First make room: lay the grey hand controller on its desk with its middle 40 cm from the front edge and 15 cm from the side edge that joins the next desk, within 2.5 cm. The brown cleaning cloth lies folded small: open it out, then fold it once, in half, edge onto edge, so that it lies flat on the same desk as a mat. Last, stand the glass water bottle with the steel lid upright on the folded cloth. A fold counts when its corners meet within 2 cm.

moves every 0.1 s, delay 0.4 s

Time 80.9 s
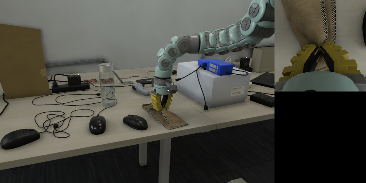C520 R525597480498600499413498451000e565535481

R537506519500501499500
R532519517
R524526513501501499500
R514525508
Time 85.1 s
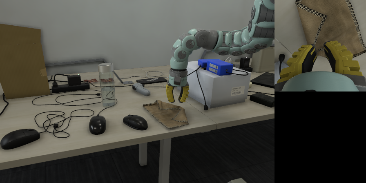C520 R538590482500600501400500508017e579535485

hold
hold
R500500500
hold
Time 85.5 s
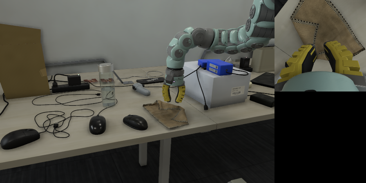C520 R536588479500600500402500519017e576533485

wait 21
R497507501500502499483
R494514502500504499500
R490522503499506498500
R491525503499507498500
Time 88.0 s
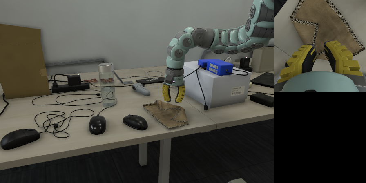C520 R536588479500600500402500519017e576533485

R493525502500505498500
R497522501
R500518500
R501515501
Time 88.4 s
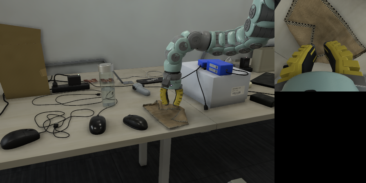C520 R534593480502600499403502524017e573536484

R500509500
hold
hold
hold
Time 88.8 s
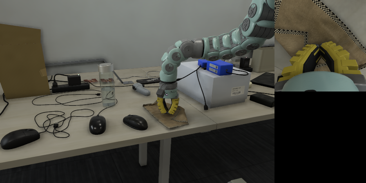C520 R532603481504600499404504528000e569540480

R502500499500500500540
R504500498500500500540
R505500498500500500540
R504499498500500500540
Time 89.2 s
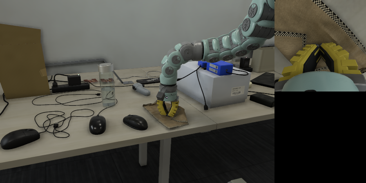C520 R532605481503600499404503528000e569541480

R504499498500500500540
R504500498500500500540
R504500498500500500540
R504501498500500500540
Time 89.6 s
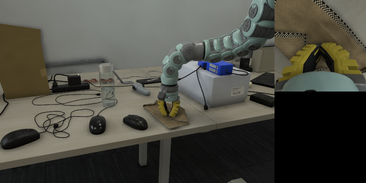C520 R533605480503600499404503528004e570541480

R504501498500500500540
R504501498500500500539
R504501498
R504502498
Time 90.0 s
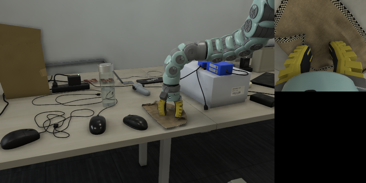C520 R534604479503600499404503528039e572541480

R504502498
R504503498
R505504498
R506506498
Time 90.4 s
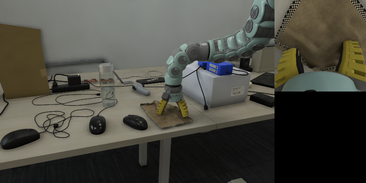C520 R536604478503600500404503528073e574541480

R506505498
R505503498
R509500498e507498504
R513496497
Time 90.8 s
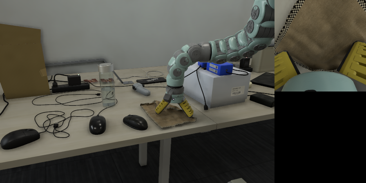C520 R538606478503600499404503528087e576542480

R513484497
R507474499
R501476501499495499500
R497484503499490500500
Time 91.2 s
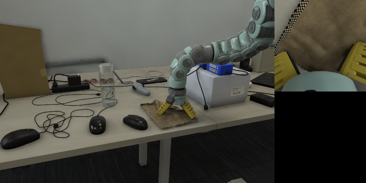C520 R541607477503600500404503527087e579542481

R496491503500485500500
R495493503500482500500
R494495503500480500500
R493495504500480500500
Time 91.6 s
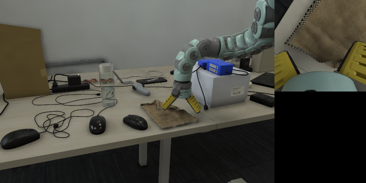C520 R544598476503600499403503523087e582538483

R493496504500481501500
R492496504500481501500
R493496504500480501500
R493495504500480500500
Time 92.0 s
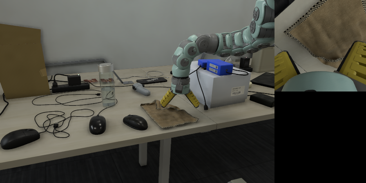C520 R542596477503600500400503499087e579536484

R493496504500480500500
R493496504500480500500
R493496504500480501500
R493496504500481501500
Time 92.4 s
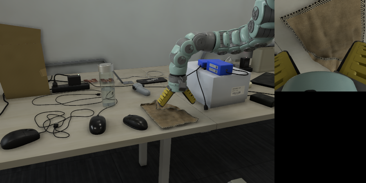C520 R539594479502600500403502475087e578534485

R493497504499481500500
R493497504499480500500
R493496504500480501500e495502499
R493495504500480501500e496502499
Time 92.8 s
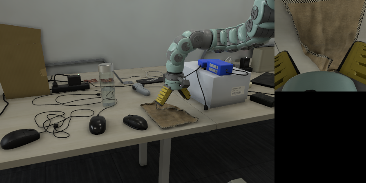C520 R536592481501600501416501446087e575532486

R493496504500482501500e495499500
R494497504500484500500
R496498502500490500500
hold
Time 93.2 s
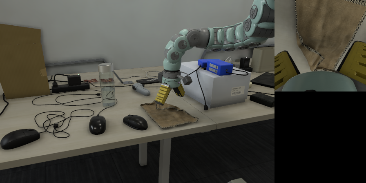C520 R533591482501600500431500427087e573532486

R500500500
hold
hold
hold
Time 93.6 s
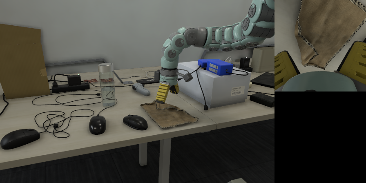C520 R531590484500600500449500414087e571531486

hold
hold
hold
hold
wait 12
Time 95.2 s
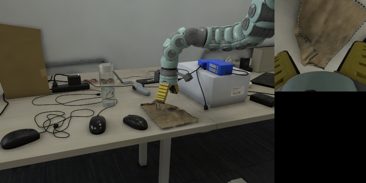C520 R531590484500600500449500414087e571531486

hold
hold
hold
hold
hold
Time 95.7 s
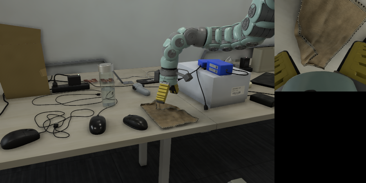C520 R531590484500600500449500414087e571531486

hold
hold
hold
R499503501501497500460
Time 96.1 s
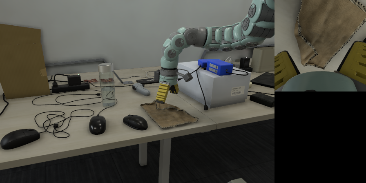C520 R531590484500600500449500414087e571531486

R498505502501494500460
R497507502501493500460
R498507503501493500500
R498507503501493499460
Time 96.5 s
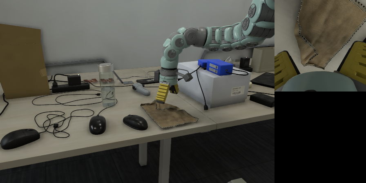C520 R531590484500600500449500414087e571531486

R498507503501493499460
R496506502501493500460
R497507502501493500460
R497507502501493500460
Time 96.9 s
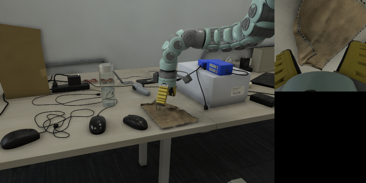C520 R530592485500600501457501410076e570533485

R498507502501493500460
R498507502501494500462
R499508502500496500500
R499508501
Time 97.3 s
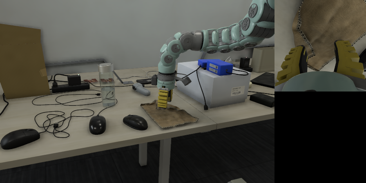C520 R529595486501600502466502406047e568533485

R499508500
R499507499
R499507500
R500508501501500500500
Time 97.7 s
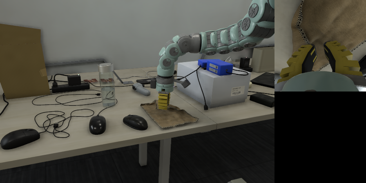C520 R528598486501600503473503404013e567535483

R500508501
R500508499
R500507500
R500505500
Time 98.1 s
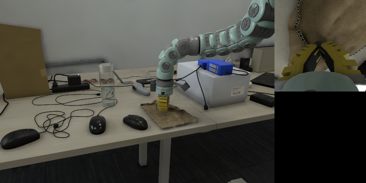C520 R528602487501600503474503404000e566537482

hold
hold
R501500501500500500540
R501500503500500500540
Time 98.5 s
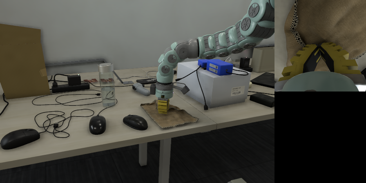C520 R528604487501600504474504404000e566538481

R501500504500500500540
R500499504500500500540
R501499504500500500540
R501499505500500500540
